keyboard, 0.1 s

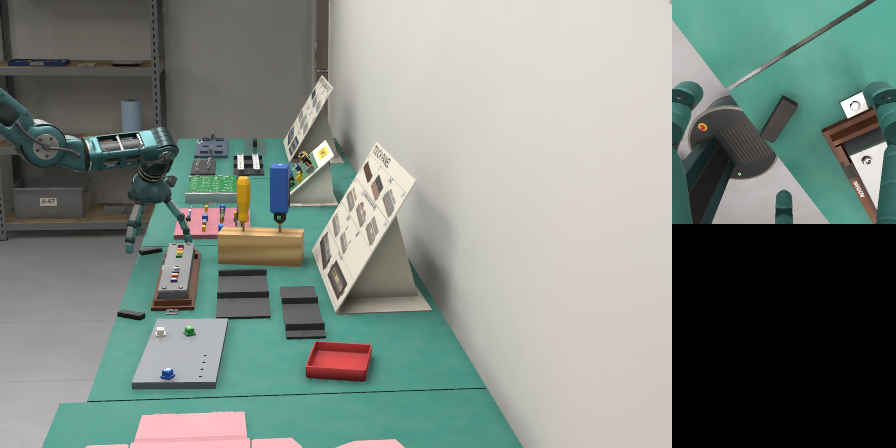R -424 601 2078, 0 100 0, 58 0 -81, 148, tips 0 -85 152, 73 42 152, -72 42 152. Base. Camera 638, 0 26 97, 100 -1 0

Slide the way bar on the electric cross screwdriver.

> a6 r5 w10 e1
